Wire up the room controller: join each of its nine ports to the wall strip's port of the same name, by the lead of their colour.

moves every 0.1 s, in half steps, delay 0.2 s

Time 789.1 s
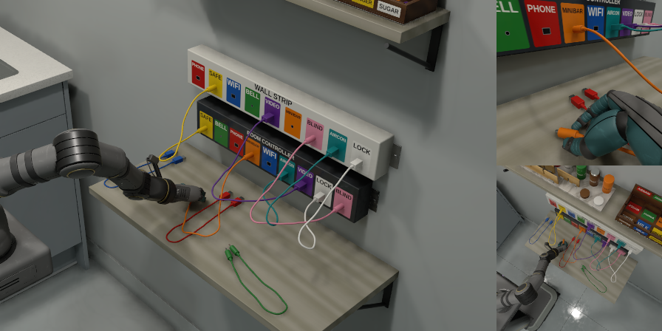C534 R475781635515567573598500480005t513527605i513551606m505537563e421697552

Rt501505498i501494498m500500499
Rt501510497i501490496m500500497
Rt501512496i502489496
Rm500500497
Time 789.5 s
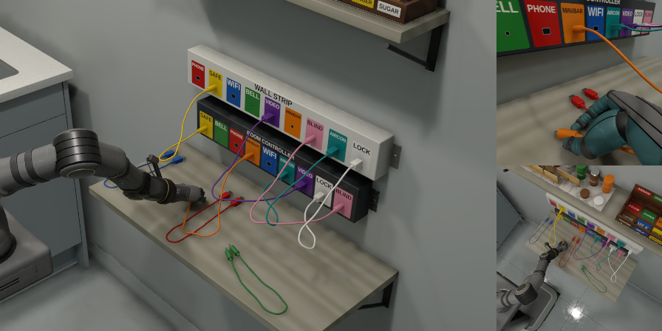C534 R475781635515567573598500480003t513527604i513549606m505537562e421697552

Rt501512496i502489496m500500497
hold
Rt501511497m500500497
hold
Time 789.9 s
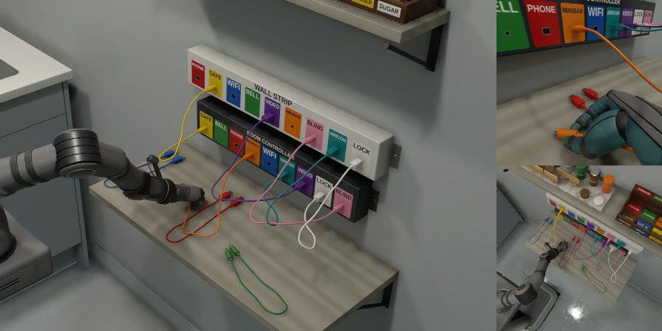C534 R475781635515567573598500480002t513528604i514549606m505537558e421697552

hold
R499488488m500500498
R496476474502502500500
R494458454506510499500
R492448436512516497500m500500498e473464444
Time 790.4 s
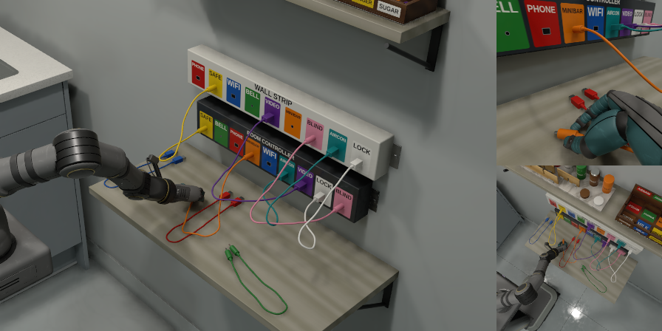C534 R475781635515567573598500480002t513528604i514549606m505537556e421697552

R493436424515526495500e466458440
R497426421515532495500e458452448
R501414430513536495500
R506406443511536495500
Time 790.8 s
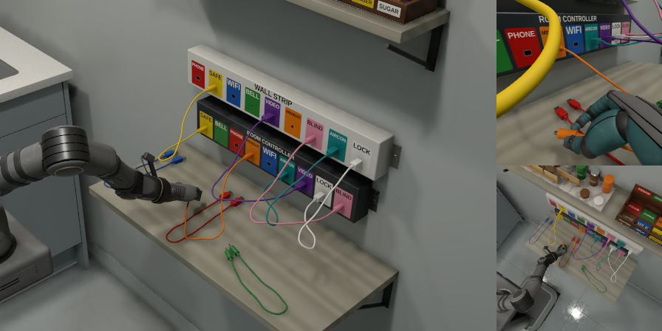C534 R474772624522563575596500471002t513528604i514549606m505537554e417690544

R509400457509536496500
R513394466505536497500
R517390474503534497500e425430531
R524388478502532498500e427440533
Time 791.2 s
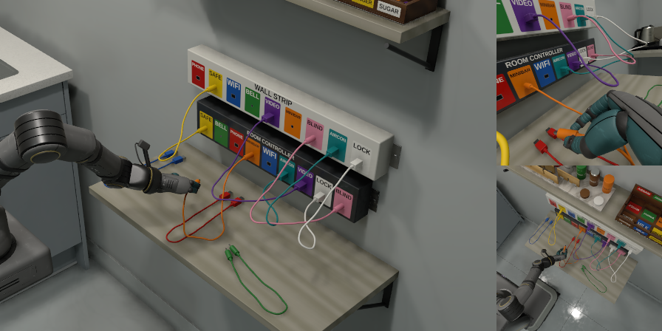C534 R475756613541556572587500451002t513528604i514549606m505537553e407678540

R534392480500526500500e435454529
R545396480500522500500e446466524
R558402477500516500500
R570412476500510500500
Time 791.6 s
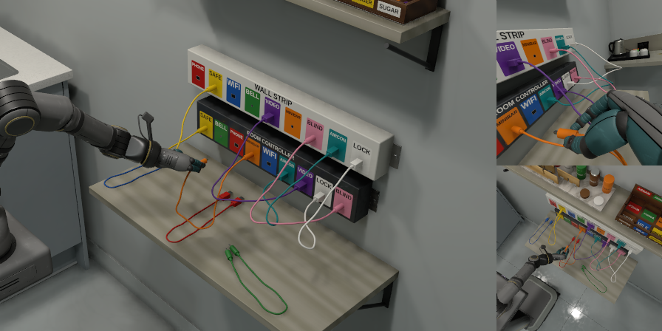C534 R480736608555555563576500435002t513528604i514549606m505537553e394667545

R587426475500506500500
R597440476
R608458480
R611474485
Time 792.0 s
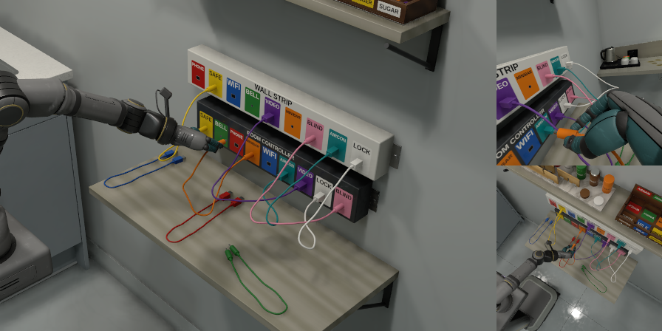C534 R492720604559555559571500429002t513528604i514549606m505537553e390665547

R610488498502500498500
R603498510
R580506521500500498500
R557508524t502511496m500501499
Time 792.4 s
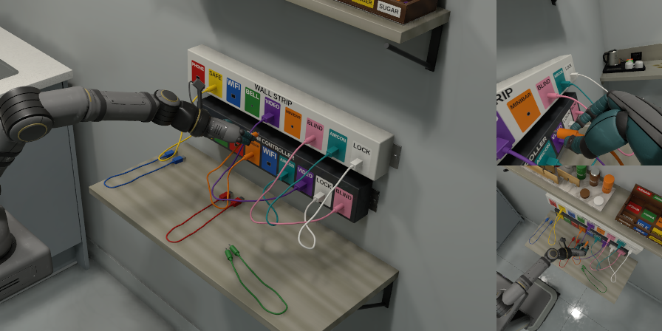C534 R511714602559555559570500429002t513528604i514549606m505537553e402673546

R531506518
hold
hold
hold
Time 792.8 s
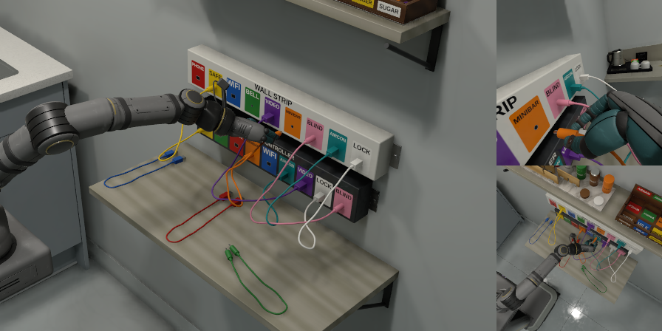C534 R522715605560555559570500429002t513528604i514549606m505538553e412682550

hold
hold
R500498502
R500496502
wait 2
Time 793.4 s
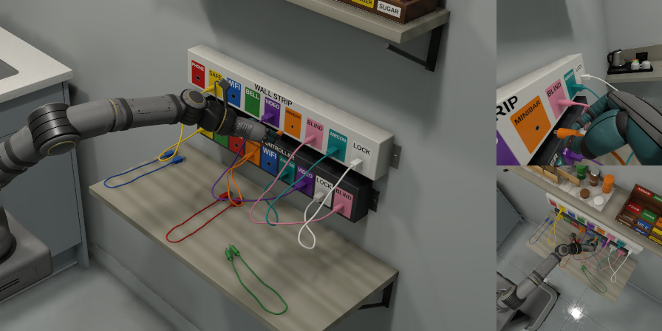C534 R523715605560554559570500429002t513528604i514549606m505538553e412682550

hold
R508498508
R516500517498502502500
R524500523498504502500
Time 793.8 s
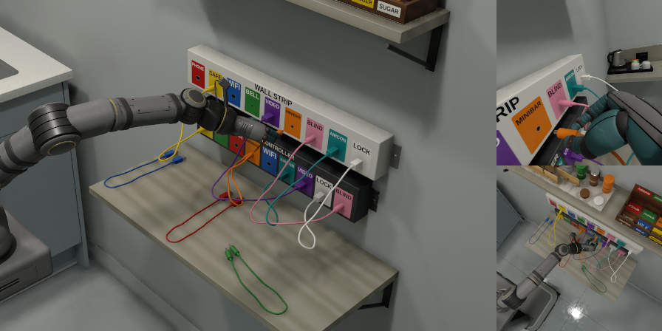C534 R523715606560554559570500429002t513528604i514549606m505538553e412682551

R524500523498504502500
R520500518
R515500513
R513500511
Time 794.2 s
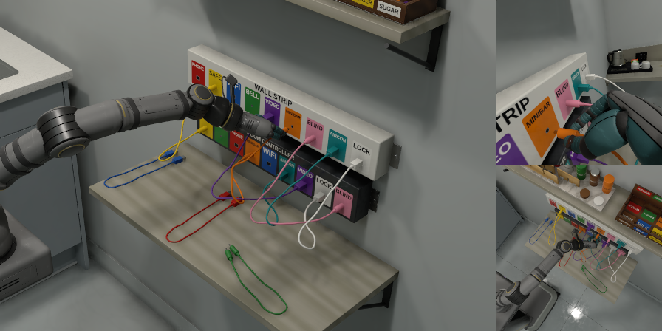C534 R527715609560556557569500428002t513528604i514549606m505538553e415686555

R510500510
R508500507
hold
hold
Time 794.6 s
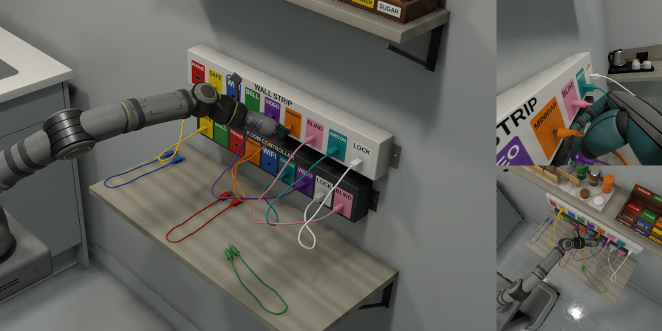C534 R529715611560556557569500427002t513529604i514549605m505538553e417689558

hold
R498500500
R496500499
R495498497
R498498498
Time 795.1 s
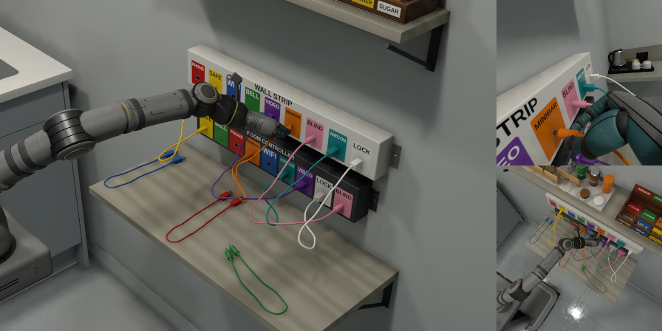C534 R529715611560556557569500427002t512529604i513549605m505538553e417689558

R500498502
R503498503
R505500505
R505500505
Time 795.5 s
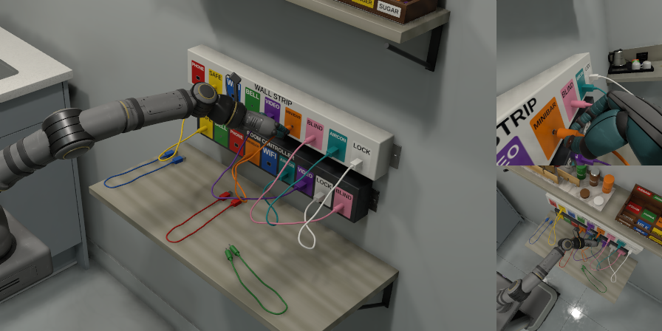C534 R528715611560556557569500427002t513528604i514549605m505538553e417688557

hold
hold
hold
R503500505t503513496i502487495
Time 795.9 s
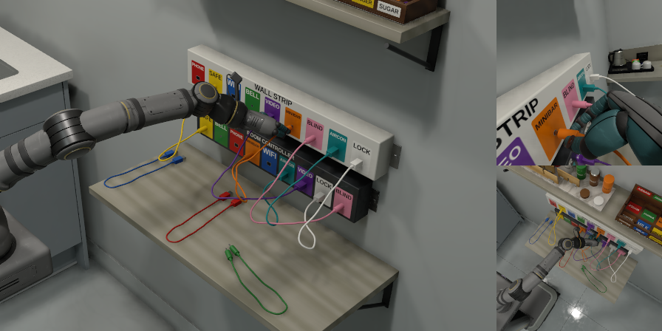C534 R529715611560556557569500427002t512529604i513549605m505538553e417689558

R504500507502500502500i502486495
R506500509503500503500
R506500509503500503500
Rt504513496
hold
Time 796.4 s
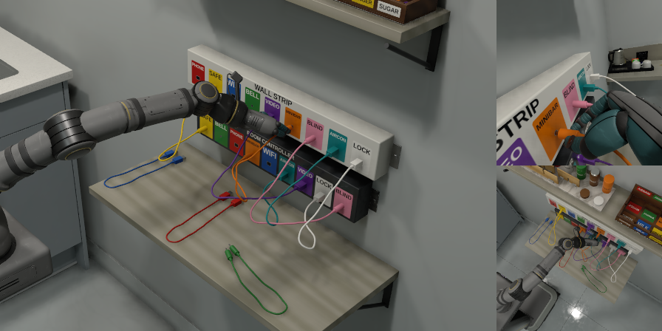C534 R529714612560556557569501427002t512529604i513549606m505538553e417690558

hold
R506504509
R507504511t504514495i503485494
R509506512
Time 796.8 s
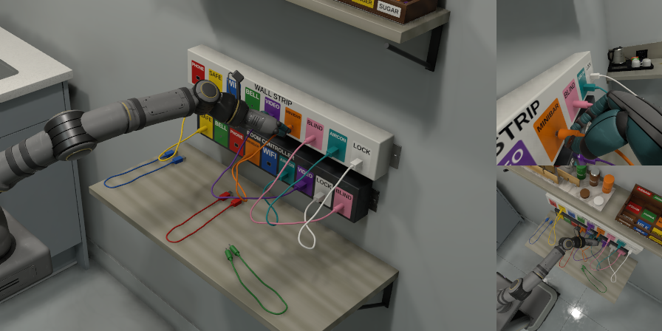C534 R529714612560556558568502427002t512529604i513549606m505538553e418690559

R509504512
R507504515
hold
R505504513
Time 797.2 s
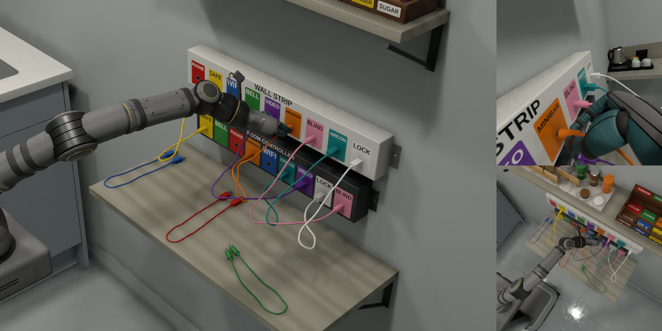C534 R530715612560556558568502427002t512529604i515549606m505538553e418691559

hold
hold
R505504513500502500500t506513496
R505504515502506500500t507515495i502482492
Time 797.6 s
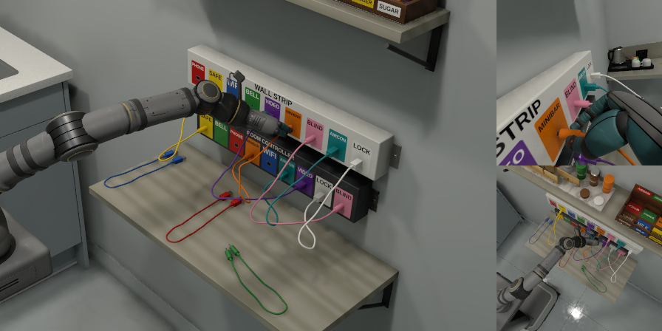C534 R530715612560556558568502427001t511530603i515549606m505538553e418691560

R506504517502510500500
R506504519500510500500
R506504519t507516495
hold
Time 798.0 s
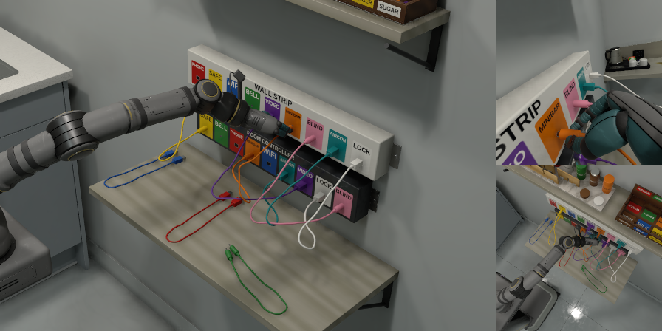C534 R530715612562555556566503425001t511530604i514549605m505538553e418692561

hold
hold
R505506513500500500500t507519492i503479490
R505506515t508520492i504478490
R508506517502502500500t507520492
